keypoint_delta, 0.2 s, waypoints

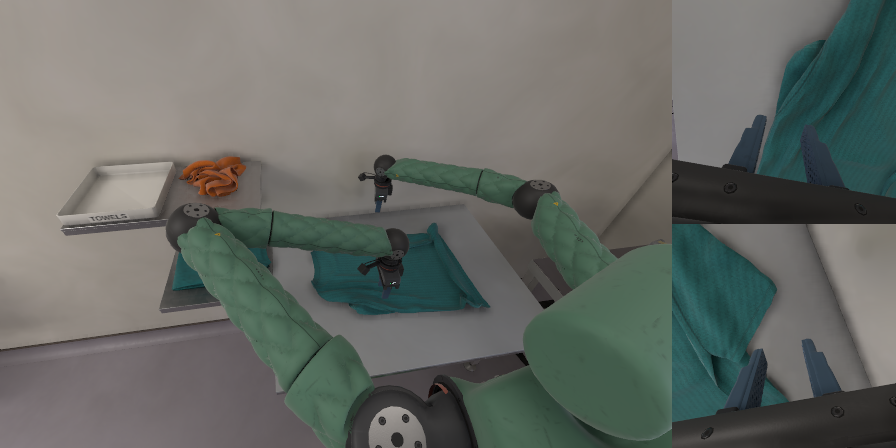R 193 831 1033, -2 100 9, 10 -9 99, 38. L 166 822 595, -1 100 0, -13 0 99, 37. Base. Camera 966, 1 67 74, 100 -2 0

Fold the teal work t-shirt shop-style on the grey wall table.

R466507494501500503504499502 L456506497502501500501501499 B500500500
